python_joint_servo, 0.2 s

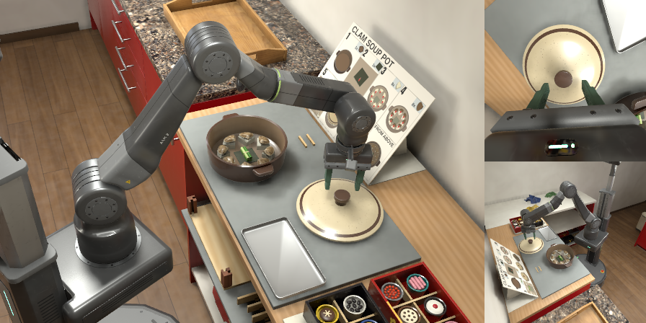R joints 28 46 65 0 69 -73, 557 -335 110, 0 0 -100, -70 71 0, 65. Torso joints 441. Base. Camera -408 -944 1179, 52 53 -67, 72 -69 2
arm.servo_j([0.484, 0.801, 1.126, 0.003, 1.211, -1.266])
arm.gripper.move(0.065)
torso.move(0.441)
base.move(0.000, 0.000, 0.000)

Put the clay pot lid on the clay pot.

arm.servo_j([0.489, 0.831, 1.140, 0.003, 1.168, -1.270])
